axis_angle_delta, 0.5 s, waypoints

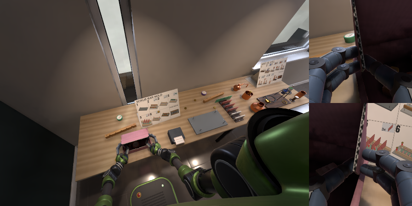R 485 -98 101, 98 18 -11, 20 -96 22, 1, tips 0 -10 145, 12 10 146, -12 6 145. L 487 122 102, 98 -17 -11, -19 -95 -23, 0, tips 0 7 144, 12 -10 146, -12 -5 146. Base. Camera 102 -23 1056, 59 -19 -79, -31 -95 0

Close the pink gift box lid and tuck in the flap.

right position: -4.6 -0.7 2.5; rotation: -0.31 0.92 -0.25 5.3; gripper: 4.2; thumb: 0.0 -2.3 0.0; index: 0.0 1.8 0.0; middle: 0.0 2.2 0.1
left position: 0.0 0.0 -0.3; rotation: 0.43 0.89 -0.15 0.7; gripper: 0.1; thumb: 0.0 -2.9 -2.0; index: 0.0 2.4 -1.2; middle: 0.0 2.5 -1.5
base: 0.0 0.0 0.0
